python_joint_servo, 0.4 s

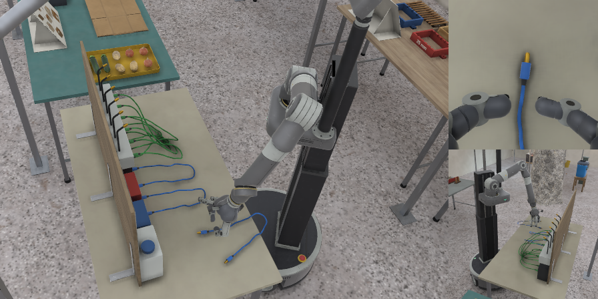R joints -91 62 -22 112 59 -2 85, 306 453 859, 36 9 -93, 46 -88 10, 26, tips 0 -26 158, 30 122 159, 0 24 160, -30 124 157. Torso joints 943. Base. Camera 231 1498 2454, 5 -68 -73, -98 -17 9
arm.servo_j([-1.596, 1.080, -0.382, 1.960, 1.027, -0.027, 1.485])
arm.gripper.move(0.026)
arm.move_thumb(0.000, -0.026, 0.158)
arm.move_index(0.030, 0.122, 0.159)
arm.move_middle(0.000, 0.024, 0.160)
arm.move_ring(-0.030, 0.124, 0.157)
torso.move(0.943)
base.move(0.000, 0.000, 0.000)

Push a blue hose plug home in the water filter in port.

arm.servo_j([-1.641, 1.096, -0.410, 1.962, 1.057, -0.082, 1.511])
arm.move_thumb(0.000, -0.025, 0.158)
arm.move_index(0.030, 0.126, 0.156)
